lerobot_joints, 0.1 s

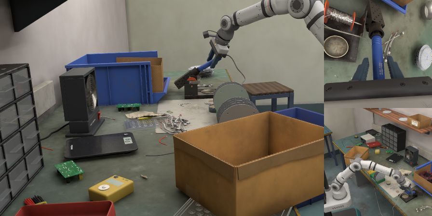R joints 32 38 69 1 40 -70, 711 -396 902, 47 -28 -84, 48 -72 51, 42. Torso joints 296. Camera 250 1390 1201, 36 -89 -27, -93 -36 -5
{"j1.pos": 31.6, "j2.pos": 37.6, "j3.pos": 69.1, "j4.pos": 1.2, "j5.pos": 40.1, "j6.pos": -69.8, "grip.pos": 38, "t1.pos": 295.5}

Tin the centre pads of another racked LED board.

{"j1.pos": 31.5, "j2.pos": 38.4, "j3.pos": 68.7, "j4.pos": 1.1, "j5.pos": 39.6, "j6.pos": -69.7, "grip.pos": 38, "t1.pos": 295.5}
